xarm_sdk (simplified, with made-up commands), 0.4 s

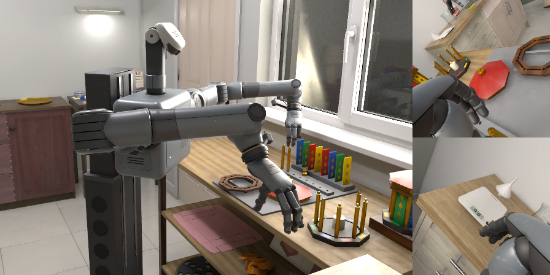R 500 -329 227, 0 0 -100, 85 -53 0, 96, tips 17 -13 122, 29 106 123, 6 107 125, -18 107 121. L 437 560 159, 1 -1 -100, -22 98 -2, 28, tips 17 -24 123, 26 -69 125, 6 -69 125, -13 -40 66. Base. Camera 601 -1248 665, -28 92 -27, 96 29 2
right.set_servo_cartesian([499.6, -328.5, 226.8, 179.9, -0.2, 58.2])
right.set_gripper_position(850)
right.move_thumb(16.9, -12.7, 121.9)
right.move_index(29.1, 106.0, 123.5)
right.move_middle(5.6, 107.0, 124.6)
right.move_ring(-18.0, 106.8, 121.1)
left.set_servo_cartesian([436.5, 559.6, 159.0, -179.1, 0.4, -167.4])
left.set_gripper_position(250)
left.move_thumb(17.1, -24.4, 123.2)
left.move_index(25.5, -69.1, 124.7)
left.move_middle(5.6, -69.0, 124.8)
left.move_ring(-13.1, -40.1, 66.5)
base.move(0.0, 0.0, 0.0)

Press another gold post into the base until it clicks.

right.set_servo_cartesian([499.5, -328.8, 226.5, 179.9, -0.3, 58.2])
left.set_servo_cartesian([436.1, 558.6, 143.2, -179.5, 0.1, -167.4])
left.move_thumb(17.2, -24.3, 123.0)
left.move_index(25.8, -69.6, 124.6)
left.move_middle(5.6, -68.3, 124.9)
left.move_ring(-13.3, -40.3, 66.3)
